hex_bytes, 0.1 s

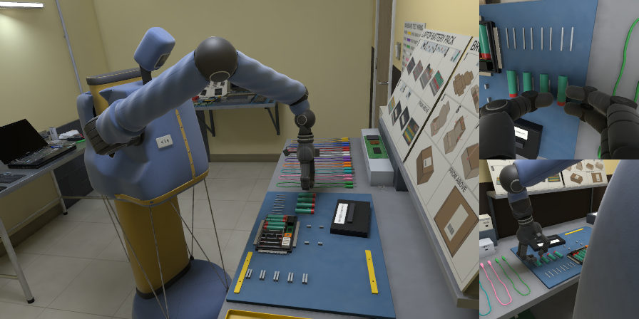R 195 604 1185, -4 98 -21, 25 21 95, 17, tips 0 -21 159, 15 19 160, -15 19 160. Base. Camera 1454, -4 36 93, 99 10 0

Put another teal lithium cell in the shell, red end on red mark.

80080E833800800800E29800800800800800800800800800800800800
